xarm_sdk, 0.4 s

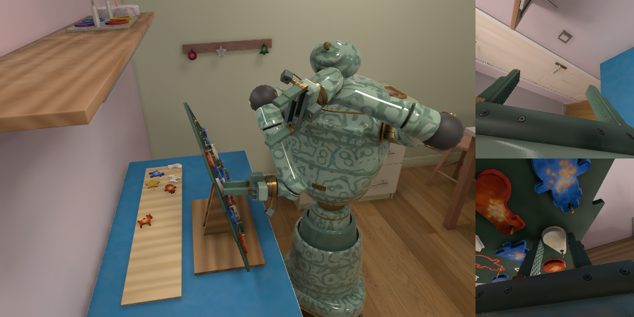R 564 -133 271, 66 -75 5, 73 66 18, 41. L 629 76 562, 97 -17 -16, -20 -29 -94, 110. Base. Camera 1218 430 862, -68 -54 -49, -60 80 -4
right.set_servo_cartesian([564.2, -133.1, 271.1, 75.3, 79.3, 27.1])
right.set_gripper_position(313)
left.set_servo_cartesian([629.1, 76.5, 562.0, -99.6, -18.3, -96.7])
left.set_gripper_position(847)
base.move(0.0, 0.0, 0.0)

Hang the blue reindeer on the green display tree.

right.set_servo_cartesian([555.7, -124.0, 274.6, 75.5, 79.3, 27.3])
right.set_gripper_position(315)
left.set_servo_cartesian([629.0, 76.5, 562.1, -99.6, -18.3, -96.7])
left.set_gripper_position(850)
